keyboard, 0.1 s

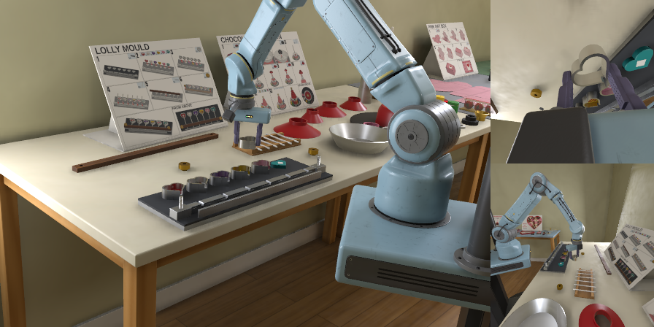R 16 454 1442, 0 100 0, 99 0 -11, 46. Base. Camera 1303, 2 34 94, 100 -7 0

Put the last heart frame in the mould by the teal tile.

> d18 s9 q1 x8
